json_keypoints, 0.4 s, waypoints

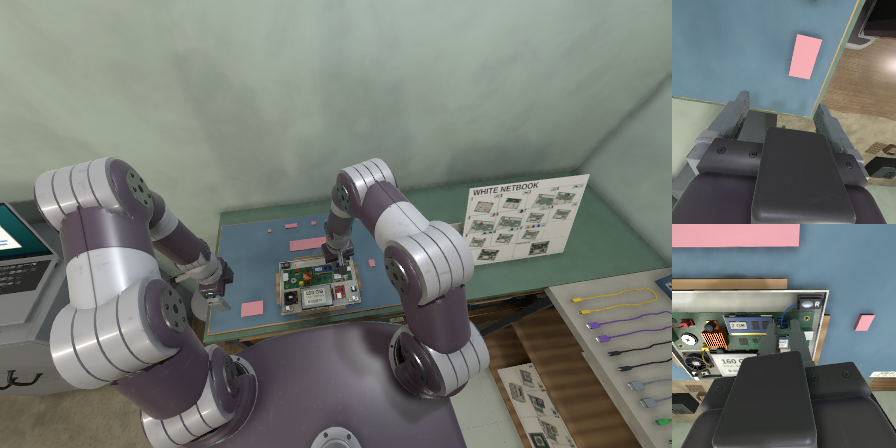R 411 -81 51, 0 0 -100, 18 -98 0, 19. L 339 264 125, 0 0 -100, -100 1 0, 94. Base. Camera 15 -11 853, 57 -9 -81, -16 -99 0
{"right": {"points": [410.1, -81.3, 171.2, 407.2, -62.3, 51.2, 414.0, -100.6, 51.3]}, "left": {"points": [338.9, 263.9, 244.9, 282.3, 264.3, 124.8, 396.0, 263.3, 125.0]}, "base": [0.0, 0.0, 0.000]}

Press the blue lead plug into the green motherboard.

{"right": {"points": [410.1, -82.0, 162.7, 406.9, -63.0, 42.7, 413.8, -101.3, 42.8]}, "left": {"points": [339.0, 264.0, 244.8, 282.3, 264.4, 124.7, 396.0, 263.3, 124.9]}, "base": [0.1, -0.1, 0.000]}
